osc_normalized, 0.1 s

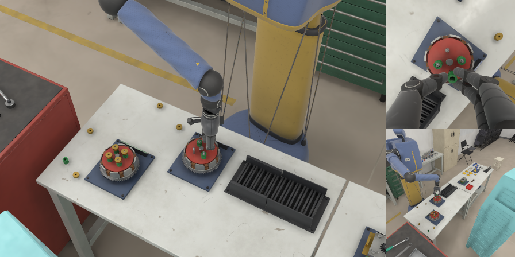R 606 124 126, 0 -4 -100, -75 -66 3, 9, tips 0 -16 176, 15 16 178, -15 15 178. Base. Camera 1534 888 1749, -46 -42 -79, -65 76 -3

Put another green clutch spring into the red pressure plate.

[0.002, -0.002, -0.047, 0.000, 0.000, 0.000, 1.00, 0.000, 0.000, 0.000, 0.000, 0.000, 0.000, 0.000, 0.000, 0.000, 0.000, 0.000, 0.000]
